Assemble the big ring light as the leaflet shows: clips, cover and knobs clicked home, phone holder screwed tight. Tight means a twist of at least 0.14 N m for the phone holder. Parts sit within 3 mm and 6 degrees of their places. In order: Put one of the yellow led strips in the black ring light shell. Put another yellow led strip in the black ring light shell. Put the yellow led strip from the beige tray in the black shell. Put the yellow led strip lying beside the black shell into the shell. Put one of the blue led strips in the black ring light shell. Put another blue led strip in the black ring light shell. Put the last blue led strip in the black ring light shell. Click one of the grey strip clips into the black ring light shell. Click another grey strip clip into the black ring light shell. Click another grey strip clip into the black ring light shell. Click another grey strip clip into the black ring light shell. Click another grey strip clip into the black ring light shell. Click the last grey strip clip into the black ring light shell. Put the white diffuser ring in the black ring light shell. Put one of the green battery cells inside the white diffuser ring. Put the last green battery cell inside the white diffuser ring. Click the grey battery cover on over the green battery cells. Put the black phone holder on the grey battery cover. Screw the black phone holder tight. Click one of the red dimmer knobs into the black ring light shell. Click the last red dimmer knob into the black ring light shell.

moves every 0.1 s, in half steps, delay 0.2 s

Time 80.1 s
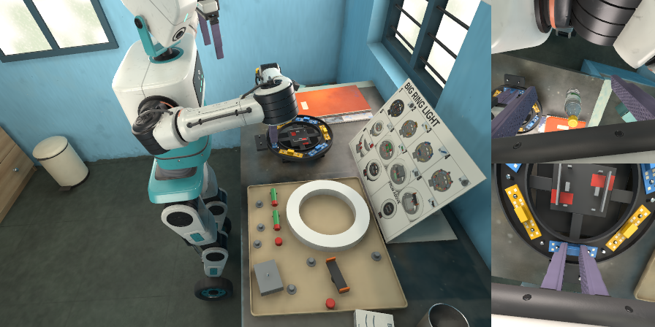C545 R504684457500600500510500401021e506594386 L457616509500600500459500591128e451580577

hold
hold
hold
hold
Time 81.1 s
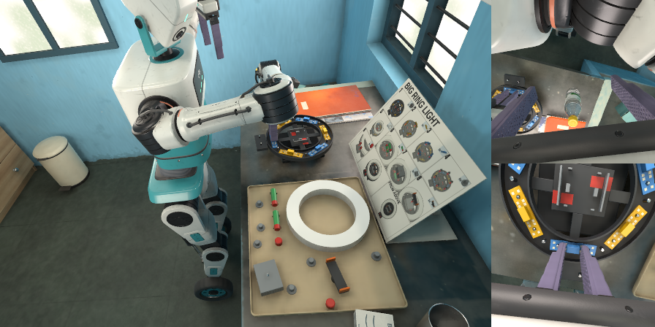C545 R504680457500600500510500401026e505593385 L457616509500600500459500591128e451580577

R477504416499492506497
R473518395499488506500
R470524387499486506492
R468526385497486507500e456514396
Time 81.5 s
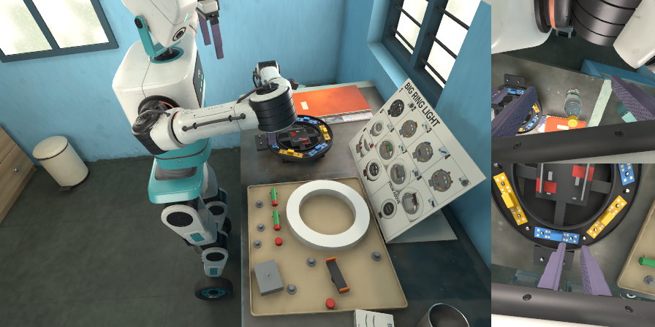C545 R502678446498600500514500401029e503591373 L457616509500600500459500591128e451580577

R468526385496486508500e448514397
R470526384496486508500e438520402
R470524384497486507500e426524405
R473522395497488507500e423522415
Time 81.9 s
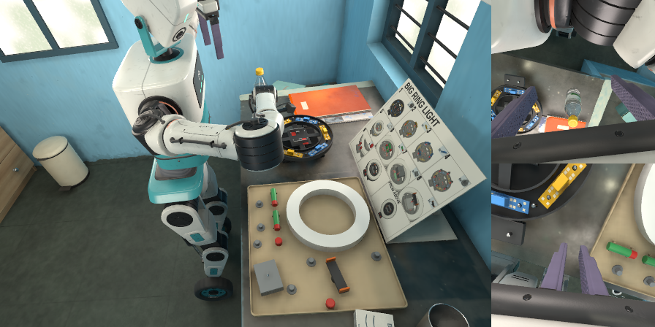C545 R495683421494600499525500403021e493595349 L457616509500600500459500591128e451580577

R477520411496490505503
R483514434495492503500
R489508456497494502500
R494504477
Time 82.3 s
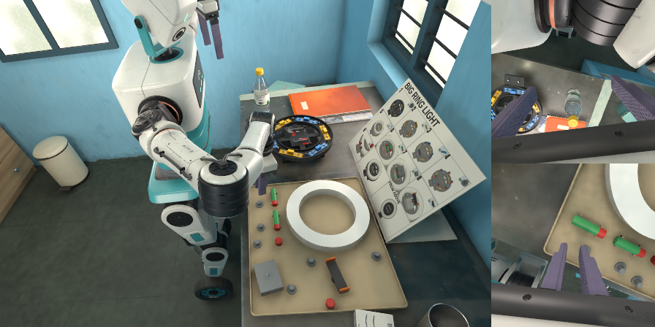C545 R489688398490599497533501406021e477600330 L457616509500600500459500591128e451580577

R500502493498500501503
R502500499498500501495
hold
hold
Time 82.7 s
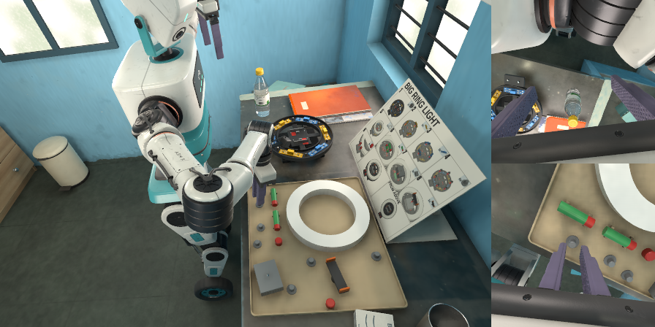C545 R487689392489599496536500407024e471602326 L457616509500600500459500591128e451580577

hold
hold
R501512504
R502522506
R502524503
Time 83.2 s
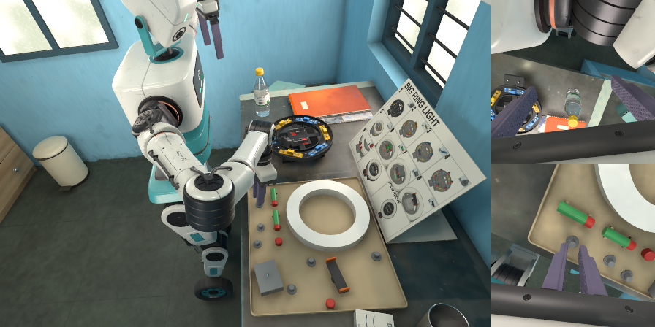C545 R488689392489599496536500407019e472602326 L457616509500600500459500591128e451580577

R500520500
R499512498
hold
hold
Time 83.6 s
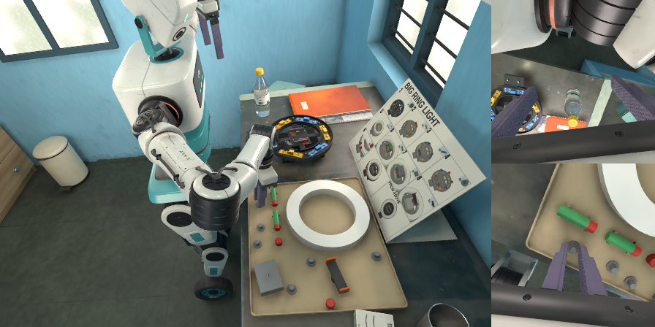C545 R488694393489599495536500407019e474603328 L457616509500600500459500591128e451580577

R500500500500500500481
hold
hold
hold
hold
